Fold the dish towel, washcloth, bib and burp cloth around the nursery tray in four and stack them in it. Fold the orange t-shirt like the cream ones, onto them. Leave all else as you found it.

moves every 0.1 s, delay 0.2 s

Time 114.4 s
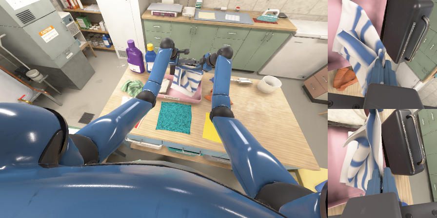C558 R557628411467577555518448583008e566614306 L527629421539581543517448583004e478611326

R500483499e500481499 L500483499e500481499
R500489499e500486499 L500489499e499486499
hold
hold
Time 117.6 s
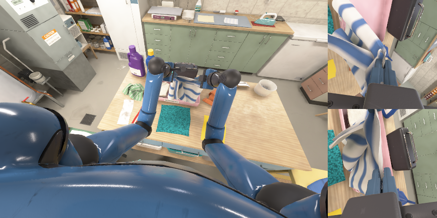C558 R547618366470567568516433572007e560642278 L517619375542571556516433572004e471640299

R496501484501499500500 L496500485501500500500
R497501491 L498500492
L499500497
L500500500
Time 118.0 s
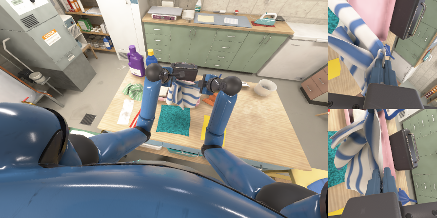C558 R546619361470566569515432572007e559644273 L515619370543570557516432572004e470643294

hold
hold
hold
R500499499
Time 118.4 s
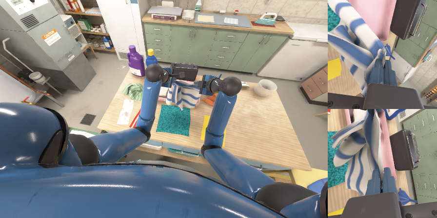C558 R546619361470566569515432572007e559644273 L515619370543570557516432572004e470643294

hold
hold
hold
hold
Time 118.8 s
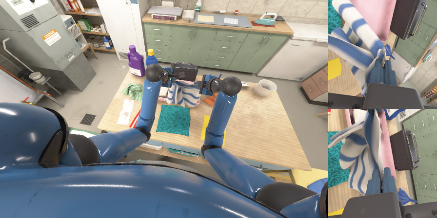C558 R546619361470566569515432572007e559644273 L515619370543570557516432572004e470643294

hold
hold
hold
hold
